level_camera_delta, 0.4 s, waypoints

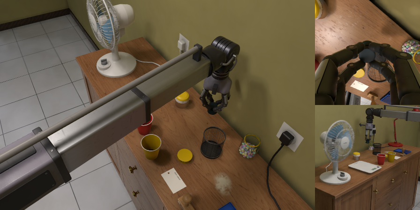R 214 714 681, 3 100 3, 92 -2 -40, 6, tips 19 -12 146, 18 10 146, -18 11 146, -18 -12 146. Camera 868, 0 73 69, 100 0 0

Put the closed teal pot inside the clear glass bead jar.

R524500467498417495494t500505498i500493497m500492497r500508497
